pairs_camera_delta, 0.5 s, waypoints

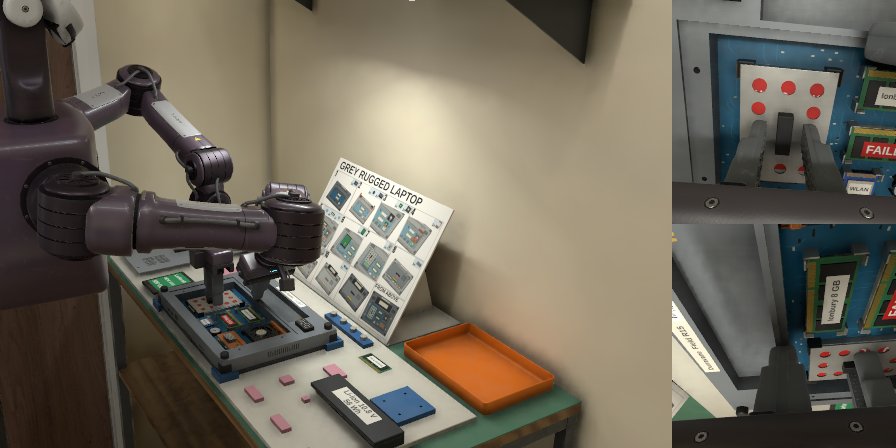R -165 143 1625, -28 64 71, -85 18 -49, 0. L -257 152 1637, -1 93 36, 53 31 -79, 27. Base. Camera 1564, 1 -93 -36

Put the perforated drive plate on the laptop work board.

R: position x=+0 y=+9 z=+2 rotation rx=-0.6 ry=+0.0 rz=+0.1 | L: position x=+1 y=-6 z=-2 rotation rx=+0.0 ry=+0.2 rz=+0.1 grip=-27
